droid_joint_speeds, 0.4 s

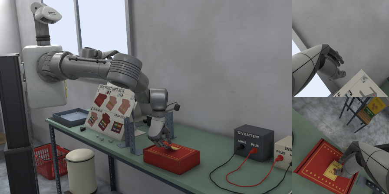R joints 62 77 -88 125 75 -67 -141, 521 -346 93, 49 23 -84, -76 -35 -54, 10, tips 14 26 136, 18 55 135, 7 49 68, -12 46 60. L joints -31 91 17 136 -1 -37 92, 538 430 393, 64 0 -77, -77 0 -64, 24, tips 15 -31 135, 25 -71 135, 7 -71 135, -11 -43 71. Torso joints 784. Base. Camera 19 -1554 613, 32 92 -22, 94 -33 -5

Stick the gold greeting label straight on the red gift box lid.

[0.00, 0.00, 0.00, 0.00, 0.00, 0.00, 0.00, 0.78, -0.004, -0.026, -0.003, 0.000, 0.000, 0.000, 0.000, 0.000, 0.000, 0.000, 0.000, 0.000, 0.00, 0.00, 0.00, 0.00, 0.00, 0.00, 0.00, 0.77, 0.000, 0.000, 0.000, 0.000, 0.000, 0.000, 0.000, 0.000, 0.000, 0.000, 0.000, 0.000, 0.000, 0.000, 0.000, 0.000]
